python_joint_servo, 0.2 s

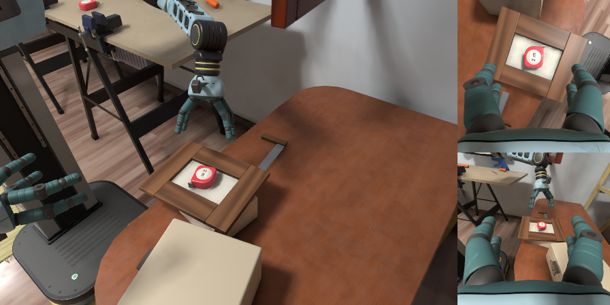R joints 10 25 -12 94 104 -85 4, 421 -73 330, -10 97 -20, 99 12 11, 112, tips 19 -66 131, 19 66 131, -19 66 131, -19 -66 131. L joints 6 60 -22 106 75 -66 46, 437 274 215, 19 -40 -90, -90 -43 0, 112, tips 19 66 131, 19 -66 131, -19 -66 131, -19 66 131. Torso joints 633. Camera 896 -156 697, -50 55 -67, 78 63 -6
right.servo_j([0.182, 0.430, -0.216, 1.641, 1.812, -1.481, 0.065])
right.gripper.move(0.112)
right.move_thumb(0.019, -0.066, 0.131)
right.move_index(0.019, 0.066, 0.131)
right.move_middle(-0.019, 0.066, 0.131)
right.move_ring(-0.019, -0.066, 0.131)
left.servo_j([0.100, 1.048, -0.384, 1.858, 1.306, -1.148, 0.803])
left.gripper.move(0.112)
left.move_thumb(0.019, 0.066, 0.131)
left.move_index(0.019, -0.066, 0.131)
left.move_middle(-0.019, -0.066, 0.131)
left.move_ring(-0.019, 0.066, 0.131)
torso.move(0.633)

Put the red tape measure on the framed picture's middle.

finish()
